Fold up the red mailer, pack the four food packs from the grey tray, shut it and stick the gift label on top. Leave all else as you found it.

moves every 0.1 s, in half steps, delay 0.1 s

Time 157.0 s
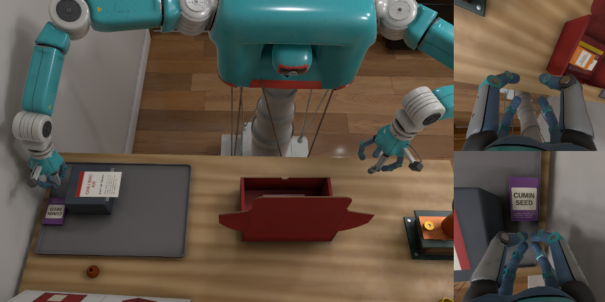C559 R380758377492598479430509571011t500488623i512500623m500512623r488500623e404678451 L597734380478597491457482412045t500529623i529500623m500471623r471500623e674693414

R498530499499500497500
R500524500
R501520498
R499514497
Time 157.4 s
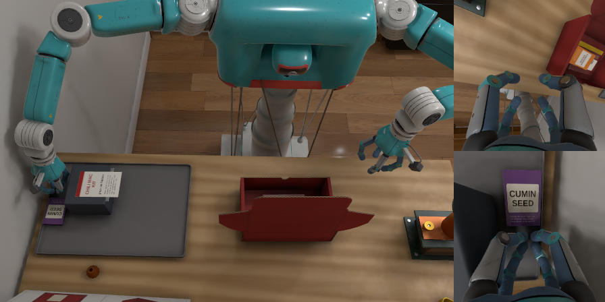C559 R380765376494598479430510571011t500488623i512500623m500512623r488500623e405681449 L597734380478597491457482412045t500529623i529500623m500471623r471500623e674693414

R498506495
R500502488
R501502482500496500500r499500501
R504502477500492500500
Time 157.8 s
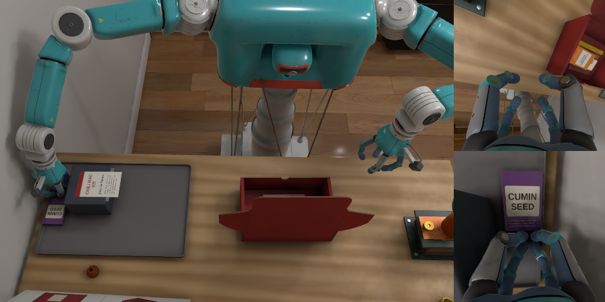C559 R380766374493598479430510571010t500488623i512500623m500511623r489500622e405683446 L597734380478597490457482412045t500529623i529500623m500471623r471500623e674693414

R504502472500490500500m500502501
R505502471501488498500r498500502
R506502469500488496500r497500502
R507502467500488496500
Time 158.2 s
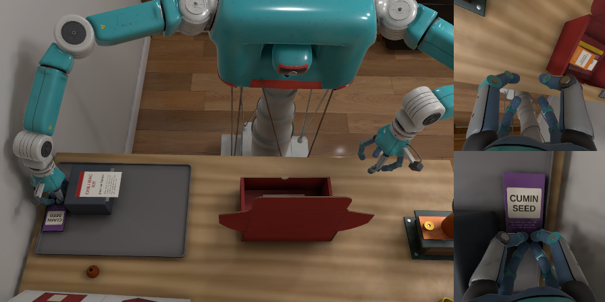C559 R381766368496598479425511565010t500488623i512500623m500512623r489500622e407686441 L597734380478597491457482412045t500529623i529500623m500471623r471500623e674693414

R509502468499488497500m500502501r496500502
R509502468499488497500
R507502472500488496500
R507502474502490497500m500502501r495500502
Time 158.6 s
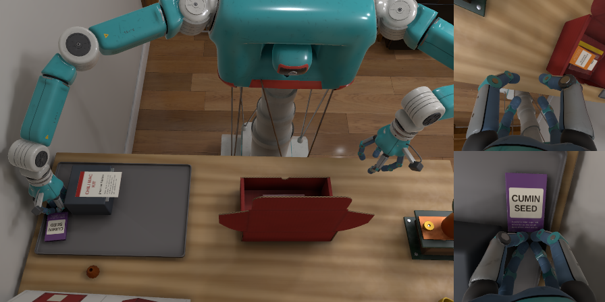C559 R382766361500598479420513558011t500488623i512500623m500512623r489500623e411690434 L597734380478597490457482412045t500529623i529500623m500471623r471500623e674693414

R507502479501492498500
R508504482499492497500
R506504490m500502501
hold
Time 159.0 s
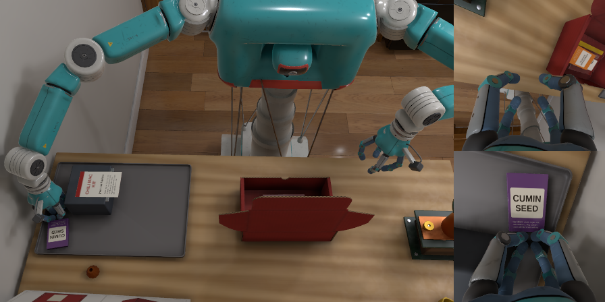C559 R383765357503598480417514554011t500488623i512500623m500512623r488500623e413693430 L597734380478597490457482412045t500529623i529500623m500471623r471500623e674693414

hold
R500484500
R500466500t500495500i505500500m500507501r491500501
R499464497496500500500t500487500i513500501m500513500r486500500
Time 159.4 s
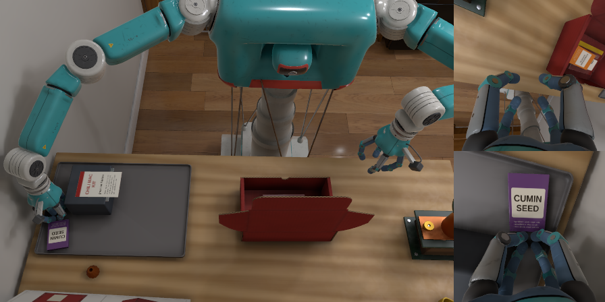C559 R383764357503598480417514554013t500488623i513500623m500514624r485500624e413691430 L597734380478597491457482412045t500529623i529500623m500471623r471500623e674693414

R503476490492500498500t500479500i521500500m500520499r481500499
R508480473486502497500t500476500i526500500m500524499r477500499
R513476457478502495500t500473500i528500500m500527500r474500499
R515474453473502494500t500473500i529500500m500529500r472500499
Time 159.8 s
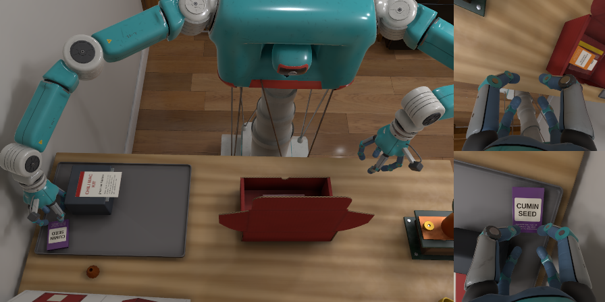C559 R384758352505596472417520553057t500464623i534500623m500534623r465500624e413690431 L597734380478597491457482412045t500529623i529500623m500471623r471500623e674693414

R521474450472502493500r475500499
R523480455476502494500r479500497
R520488461481502494500r485500497
R515492465482504495500
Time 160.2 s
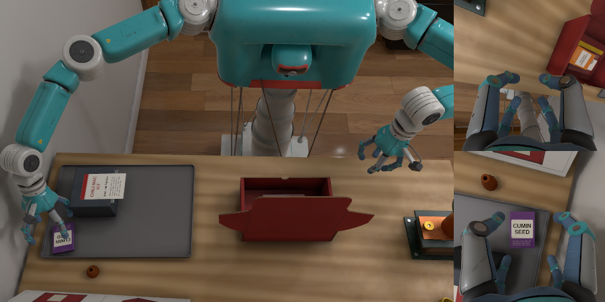C559 R387755342508589454418532548103t500442623i558500623m500558624r438500622e413692431 L597734380478597491457482412045t500529623i529500623m500471623r471500623e674693414

R515494469482504495500r496500499
R516496472485502494500r501500501
R513498477489502496500r503500501
R504498489r504500501
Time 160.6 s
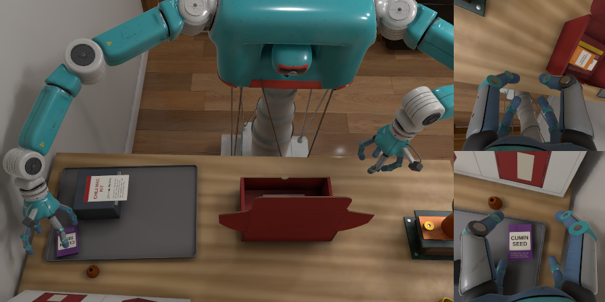C559 R389754336511582444420541544105t500441623i559500623m500559623r433500621e413694430 L597734380478597491457482412045t500529623i529500623m500471623r471500623e674693414

R500496496496502500500r506500501
Rr506500501
R501498503500500500500r505500501
hold
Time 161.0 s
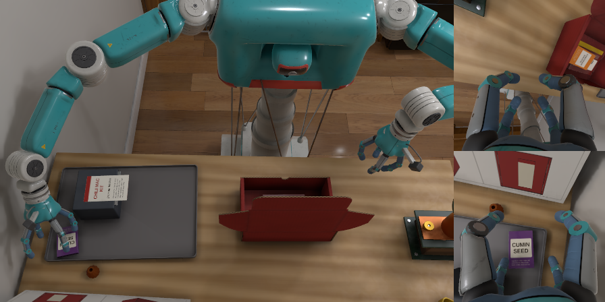C559 R390754334511581442421542544105t500441623i559500623m500559623r439500623e413694430 L597734380478597491457482412045t500529623i529500623m500471623r471500623e674693414

hold
hold
R513496493500498500500
R527498485500496500500
R531500485500494500500
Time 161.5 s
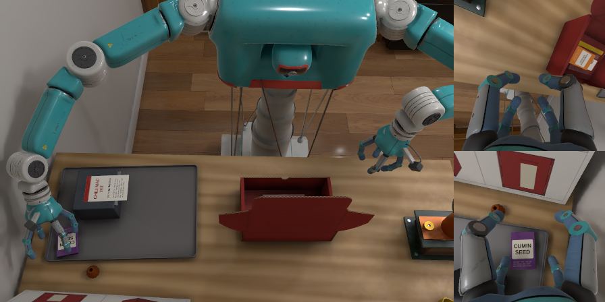C559 R393754333512581443420542543105t500441623i559500623m500559623r440500623e414694428 L597734380478597491457482412045t500529623i529500623m500471623r471500623e674693414

R525502489
R516502493500498500500
R511504497
R505510498
